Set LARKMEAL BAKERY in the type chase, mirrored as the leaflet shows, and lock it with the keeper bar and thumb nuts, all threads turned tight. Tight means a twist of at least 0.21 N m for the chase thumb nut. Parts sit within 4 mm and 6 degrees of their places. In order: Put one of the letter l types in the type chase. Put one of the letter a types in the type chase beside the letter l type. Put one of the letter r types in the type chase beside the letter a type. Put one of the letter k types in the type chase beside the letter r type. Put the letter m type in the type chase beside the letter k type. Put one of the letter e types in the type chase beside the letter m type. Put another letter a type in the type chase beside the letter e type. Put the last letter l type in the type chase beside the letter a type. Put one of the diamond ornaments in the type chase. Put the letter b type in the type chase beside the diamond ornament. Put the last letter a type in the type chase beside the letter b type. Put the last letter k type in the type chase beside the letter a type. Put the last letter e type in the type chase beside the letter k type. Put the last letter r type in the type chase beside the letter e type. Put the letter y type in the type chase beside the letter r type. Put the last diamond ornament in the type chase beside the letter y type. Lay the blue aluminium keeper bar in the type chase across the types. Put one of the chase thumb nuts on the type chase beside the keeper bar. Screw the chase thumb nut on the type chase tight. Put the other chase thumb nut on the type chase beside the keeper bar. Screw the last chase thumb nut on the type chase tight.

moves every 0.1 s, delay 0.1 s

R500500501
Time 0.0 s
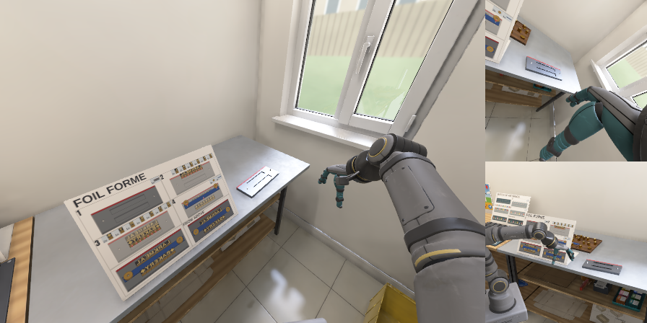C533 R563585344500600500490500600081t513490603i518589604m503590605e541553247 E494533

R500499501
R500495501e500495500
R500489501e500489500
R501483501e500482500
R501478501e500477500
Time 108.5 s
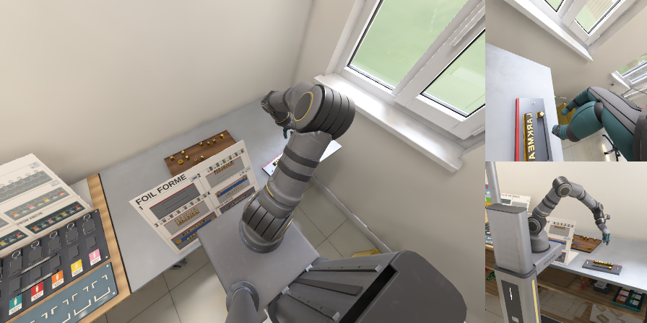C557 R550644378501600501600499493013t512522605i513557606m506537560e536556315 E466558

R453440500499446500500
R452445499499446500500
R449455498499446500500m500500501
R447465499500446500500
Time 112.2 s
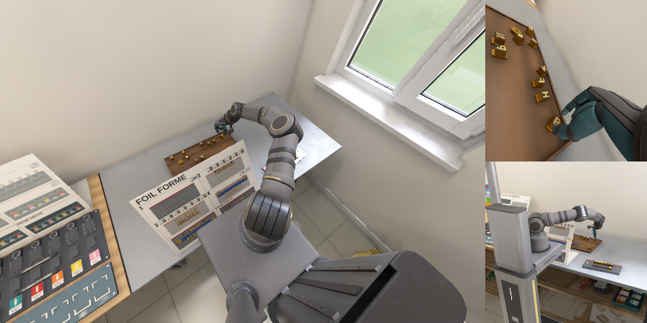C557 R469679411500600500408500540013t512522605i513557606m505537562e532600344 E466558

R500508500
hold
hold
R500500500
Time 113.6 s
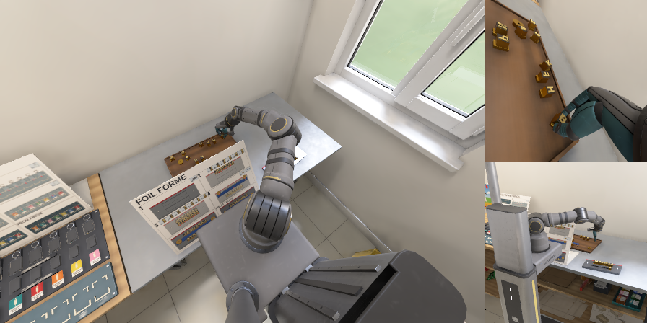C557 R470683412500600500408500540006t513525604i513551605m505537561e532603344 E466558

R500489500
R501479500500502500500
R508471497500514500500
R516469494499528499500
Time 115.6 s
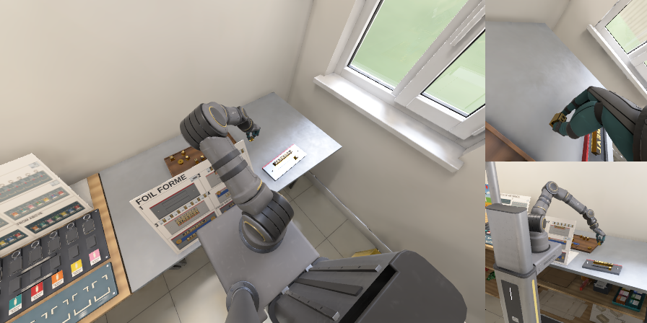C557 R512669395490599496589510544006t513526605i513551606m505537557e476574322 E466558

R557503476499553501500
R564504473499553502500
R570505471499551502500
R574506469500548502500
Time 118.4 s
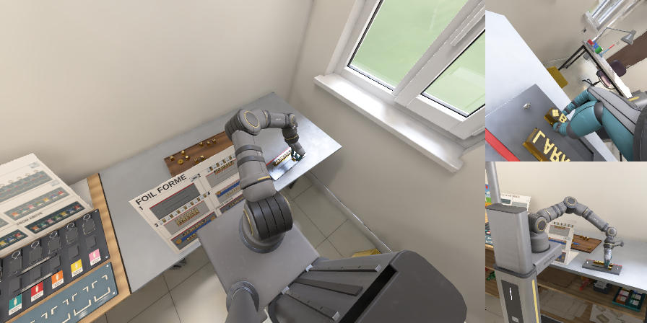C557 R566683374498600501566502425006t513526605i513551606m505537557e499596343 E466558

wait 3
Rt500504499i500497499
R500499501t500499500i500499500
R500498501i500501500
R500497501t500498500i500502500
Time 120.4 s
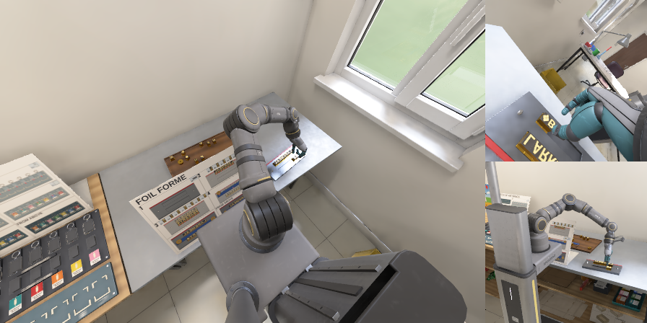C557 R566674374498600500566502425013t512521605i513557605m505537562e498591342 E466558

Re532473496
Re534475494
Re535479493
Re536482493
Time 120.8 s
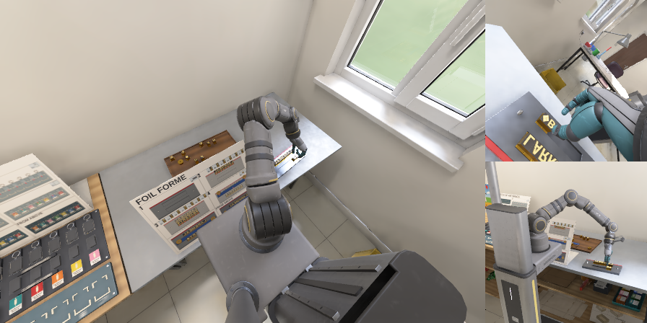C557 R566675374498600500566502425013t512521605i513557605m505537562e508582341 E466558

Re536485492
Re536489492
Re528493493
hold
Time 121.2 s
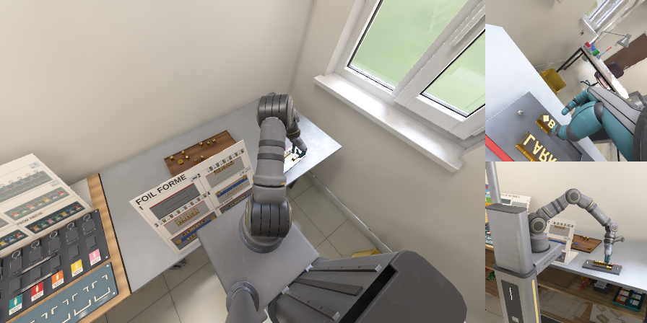C557 R566675374498600500566502425013t512521605i513557605m505537562e520576338 E466558

hold
hold
hold
R489497502500498500500
R476493505500495500500
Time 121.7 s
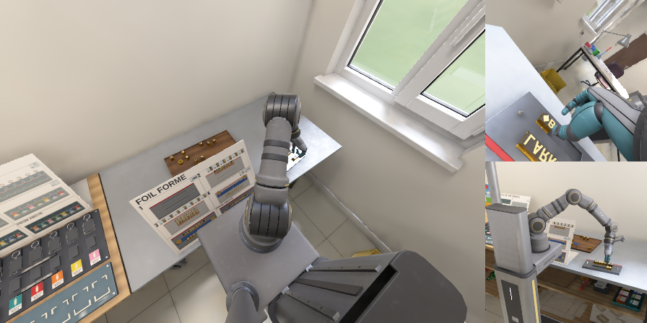C557 R566674374498600501566502425013t512521605i513557605m505537562e524575337 E466558

R453488510500491500500
R435484512500487499500
R422482514499485499500e467485491
R417482514499484500500
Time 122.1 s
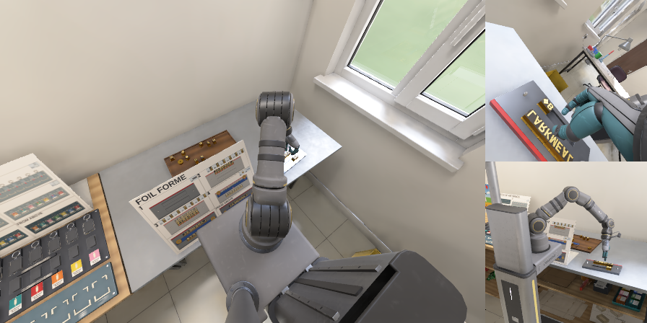C557 R553671376498600501573502431013t512521605i513557605m505537562e517572336 E466558

R415482514499485500500
R415483512500486500500
R414485509500487500500
R414488505500488500500
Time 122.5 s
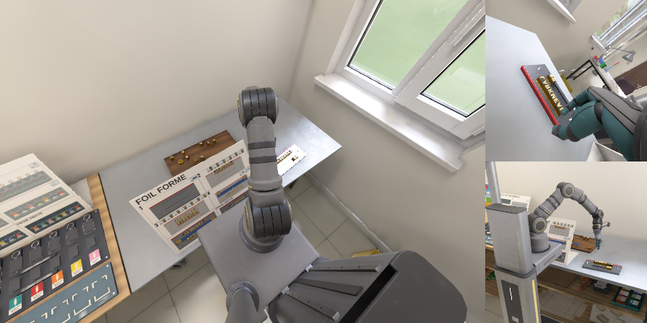C557 R525665381499600500584501446013t512521605i513557605m505537562e506568332 E466558

R414493499500488500500
R414499492500487500500
R417507481500479500500e468504490
R421514471500470500500e469501485
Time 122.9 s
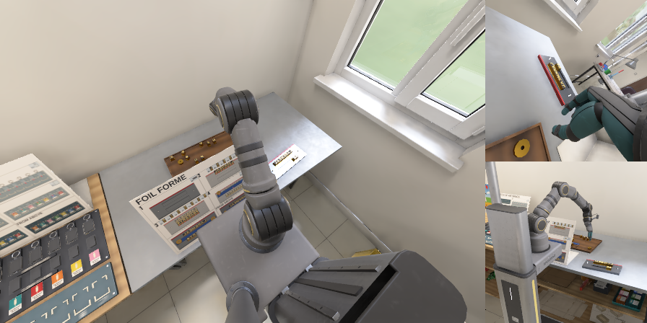C557 R496662381500600500591500458013t512521605i513557605m505537562e494570330 E466558

R428521462500459500500e470496480
R436525459500454500500
R453526465500461500500
R471525476500473500500
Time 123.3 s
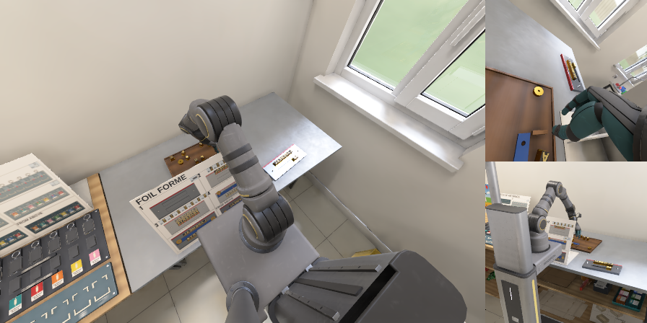C557 R471668370500600500600500498013t512521605i513557605m505537562e484569324 E466558

R487517488500487500500
hold
hold
hold
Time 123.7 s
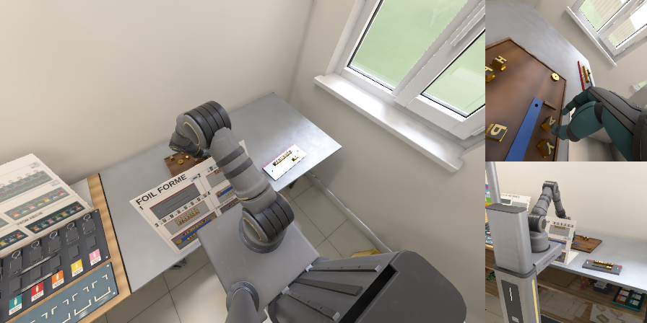C557 R463675364501600500597499523013t512521605i513557605m505537562e479571321 E466558

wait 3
R501500501
hold
hold
R502503501500499500500
R502507502
R503515503500498500500
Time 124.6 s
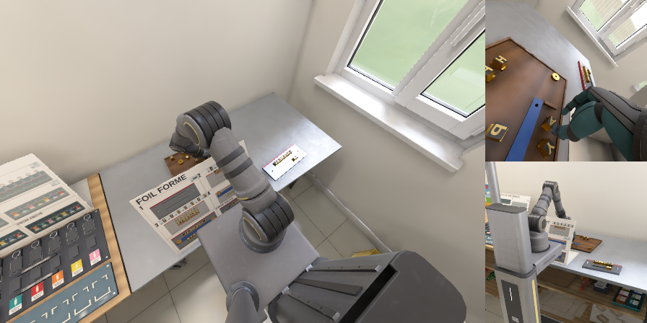C557 R463675364500600500597500523013t512521605i513557605m505537562e479571321 E466558

R502520503
R502520502500499501500
R501515501
R501508501
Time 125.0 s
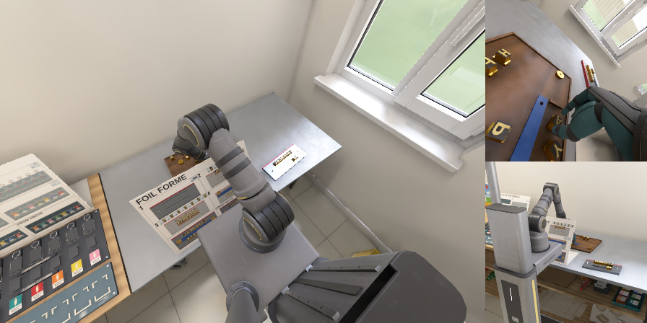C557 R464681365500600500597500524013t512521605i513557605m505537562e477574323 E466558

hold
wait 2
Rt501504499i500499500
Rt501507499i500496500
hold
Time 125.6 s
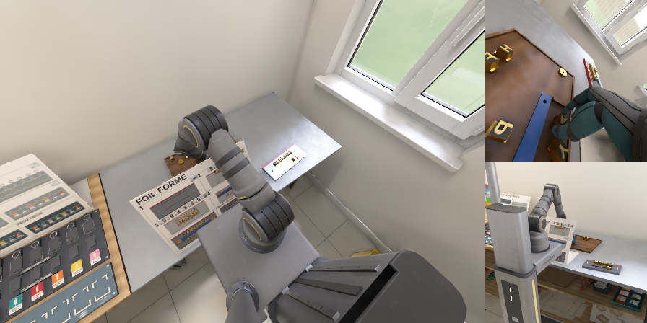C557 R464683365500600500597500524013t512522605i513557605m505537562e477575324 E466558

Rt500504500i500496500
Rt500503500i500496500
Rt500501499i500498499
Rt500503499i500496499m500500498
Rt500505499i500495499m500500497
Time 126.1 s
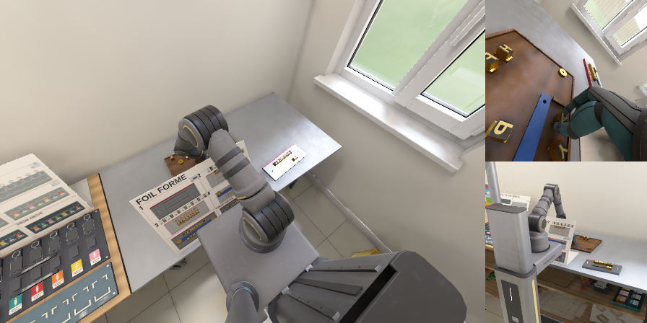C557 R464683365500600500597500524006t513526604i513554605m505537562e477575324 E466558

R500498500
R500488500m500500497
R503478502500501500500m500500497
R519469511500510501500
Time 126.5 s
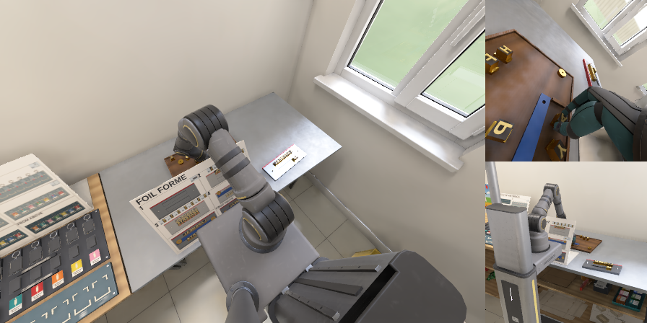C557 R464681365500600500597500524006t513527604i513553606m505537559e477575323 E466558

R538467521499521502500
R559473531499530504500e536487514
R571482534500533504500e539493518
R579490531500529504500
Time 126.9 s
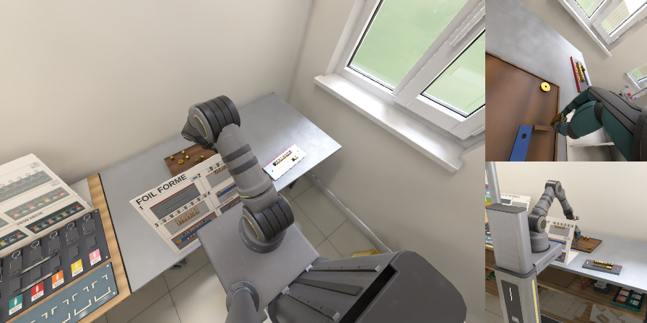C557 R477671372497600500600503501006t513527605i513553606m505537557e484569324 E466558

R583494525501523502500
R585497516500516502500
R586500507501512501500
R587502497500514502500
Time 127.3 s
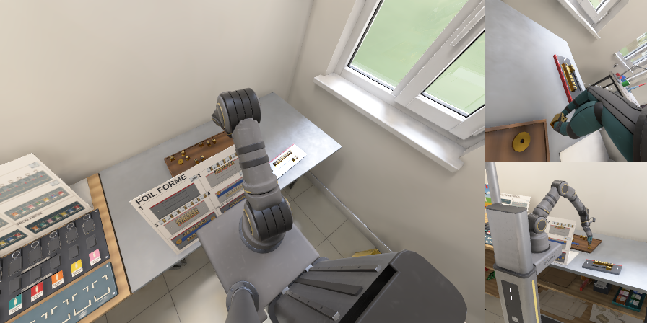C557 R504669380494600502596507474006t513527605i513553606m505537557e497567329 E466558

R586503491501518502500e537494503
R586504486501523502500
R585505483502527502500
R584506481502530502500
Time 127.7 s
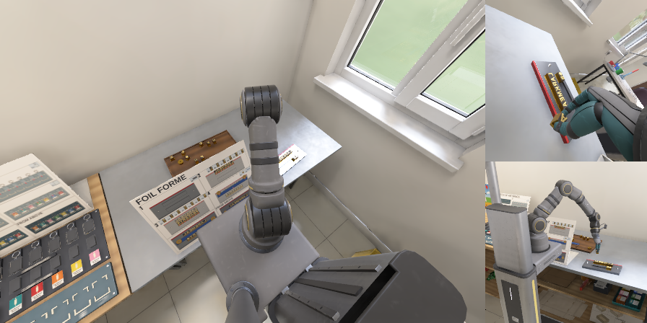C557 R533671377492600504589509454006t513527605i513553606m505537557e509565330 E466558

R580507480503531503500
R563510484502525502500
R542513488502517501500
R521511494501509500500
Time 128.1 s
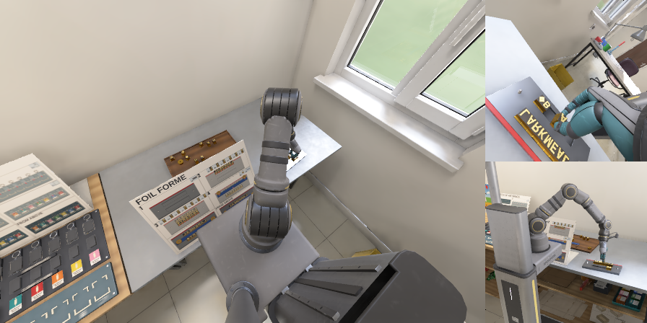C557 R558674371491599510568514428006t513527605i513553606m505537557e521567332 E466558

hold
hold
hold
hold
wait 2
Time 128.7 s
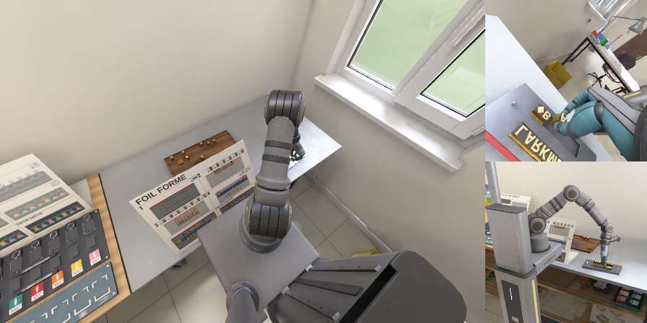C557 R562676370491599511564514425006t513527605i513553606m505537557e524570333 E466558

R498499500
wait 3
R500500501
hold
R500501501
R500506501499499500500
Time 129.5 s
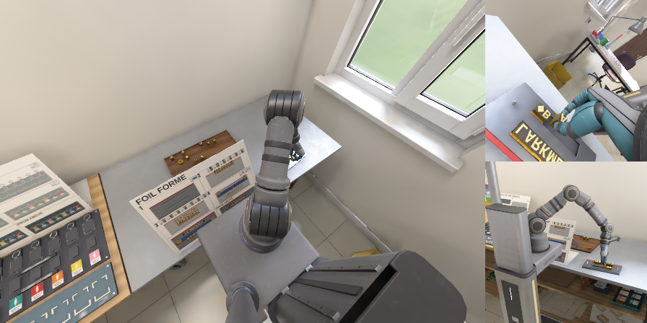C557 R562676371492599511565514425006t513527605i513553606m505537557e524570334 E466558

R500511502498498500500
R500514502
R501512502
R501509501
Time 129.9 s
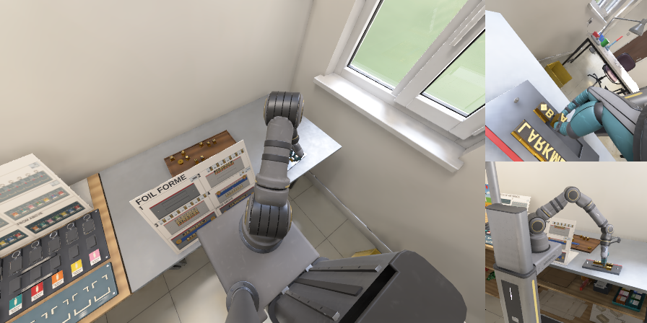C557 R562679371491599509566513426006t513527605i513553606m505537557e524572335 E466558

R501505500
R501502499
R501501499
R500501500497499497500
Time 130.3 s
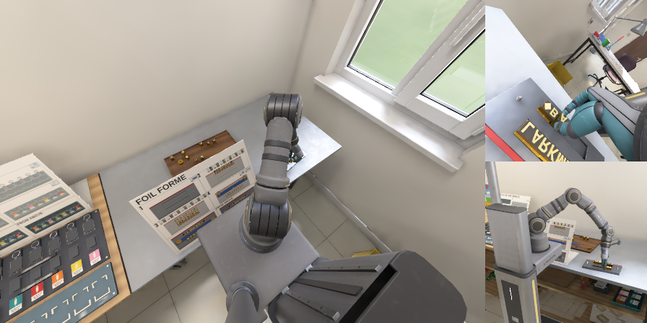C557 R562682371491599509566513426006t513527605i513553606m505537557e524574336 E466558

R498502502493499494500e495512508
R498503504491500492500
R499503505492500493500
R500503504495500495500
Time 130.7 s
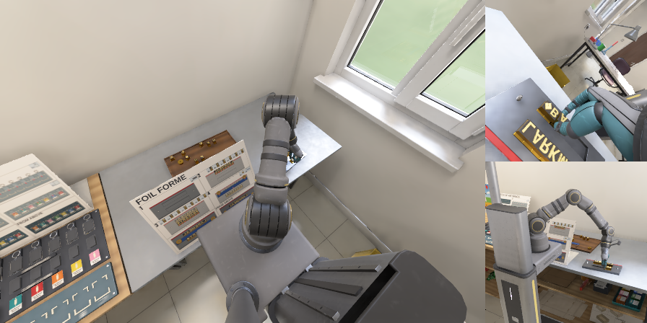C557 R562682371496600503567505426006t513527605i513553606m505537557e523577338 E466558

R500502502
hold
hold
hold
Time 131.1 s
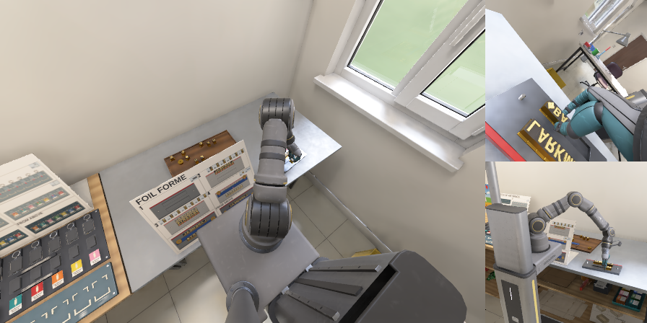C557 R562683372501600499567499426006t512527604i513553606m505537557e522580340 E466558

Rt500502499i500497499
Rt501500500i500499500
R500499501t500499500i500501500
R500497501t500498500i500502500
R500489501t500497500i500503500
R497481501t500497500i500503500
R479474504500496500500t500497500i500503500
R458473508500492500500t500497500i500501500m500500502
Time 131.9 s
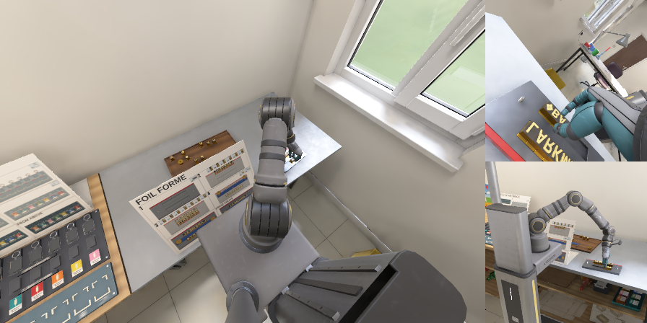C557 R562680372501600499567499426010t512524604i513556606m505537557e521578339 E466558

R437478513500488500500m500499503
R426485516500485500500t501499500m500500504
R421490517499483500500m500499503e468493494
R419493517499480500500m500500502
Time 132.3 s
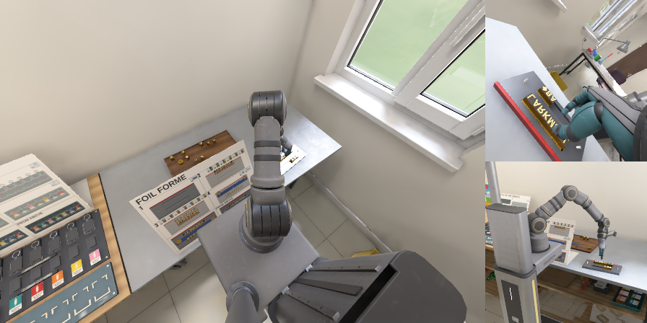C557 R545673376501600500575499434013t512522604i513558606m506536560e512572336 E466558

R419494517500478500500m500500502
R419495518500475501500
R419496518500472501500
R419497517500468501500
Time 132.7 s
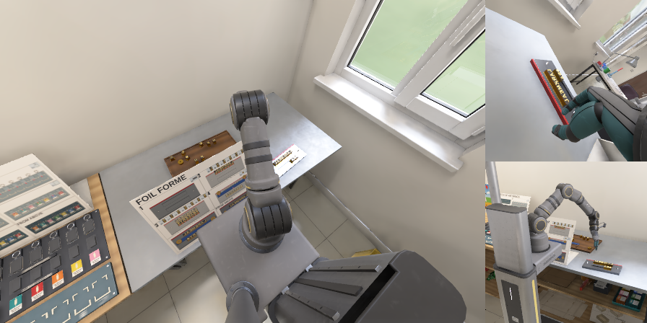C557 R518670381501600500589499455013t513522604i513558606m506536562e501571334 E466558

R419498517500463500500
R420500517500459500500
R420501517500455501500e473509492
R420503517501452501500e476509492
